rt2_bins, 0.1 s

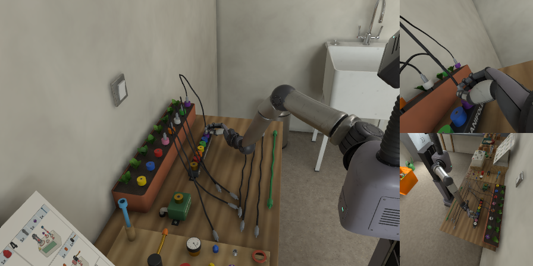R 597 -467 68, 99 6 -12, 8 -99 15, 6, tips 15 32 104, 21 50 106, 4 50 106, -9 36 47. Base. Camera 324 628 808, 23 -80 -56, -97 -24 -5

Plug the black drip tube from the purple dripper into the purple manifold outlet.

0 128 128 128 128 128 128 255 128 128 128 128 128 128 128 128 128 128 128 128 128 128 128
